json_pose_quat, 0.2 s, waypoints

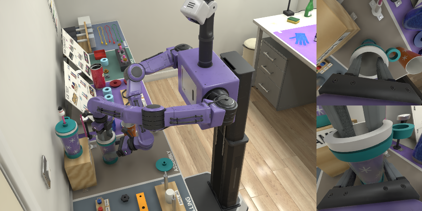R 552 -25 871, 87 -35 -34, -37 -93 0, 76. L 555 -27 954, -1 0 -100, -76 -64 1, 44. Base. Camera 547 1139 2019, -18 -77 -62, -96 27 -6
{"right": {"position": [0.552, -0.025, 0.871], "rotation": [0.109, 0.804, -0.152, 0.565], "gripper": 0.076}, "left": {"position": [0.555, -0.027, 0.954], "rotation": [0.004, 0.907, -0.422, -0.006], "gripper": 0.044}, "base": [0.000, 0.000, 0.000]}

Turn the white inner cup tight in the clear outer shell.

{"right": {"position": [0.554, -0.027, 0.871], "rotation": [0.108, 0.805, -0.152, 0.562], "gripper": 0.064}, "left": {"position": [0.556, -0.026, 0.954], "rotation": [0.002, 0.778, -0.628, -0.001], "gripper": 0.056}}
